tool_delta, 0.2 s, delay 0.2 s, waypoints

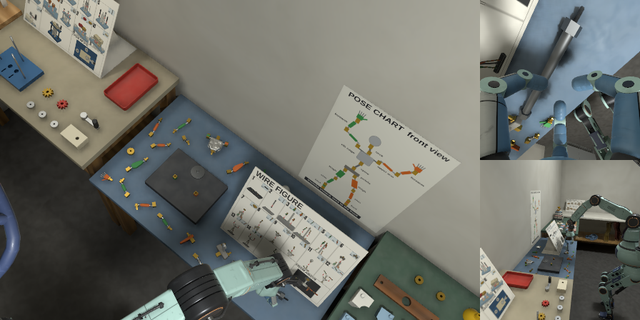R 211 1484 278, -1 100 0, -55 -1 -84, 35, tips 0 -26 133, 22 13 133, -22 13 133. Base. Camera 2192, 8 89 44, 100 -9 0

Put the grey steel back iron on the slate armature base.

R476487499500500501501t500500500i500500501m500500501
